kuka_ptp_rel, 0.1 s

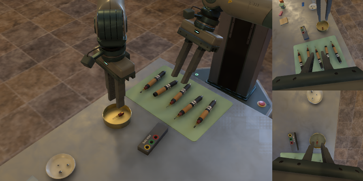R joints 83 6 -78 49 -103 93 54, 776 -56 83, 0 0 -100, -22 -98 0, 30. L joints 88 28 -96 124 56 -83 87, 583 46 96, 46 -10 -88, -21 -98 0, 32. Torso joints 600. Camera 1252 402 745, -57 -45 -69, -62 79 -1

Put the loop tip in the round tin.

R: PTP_REL {A1 0.33, A2 0.02, A3 0.08, A4 -0.01, A5 0.17, A6 0.30, A7 -0.02}
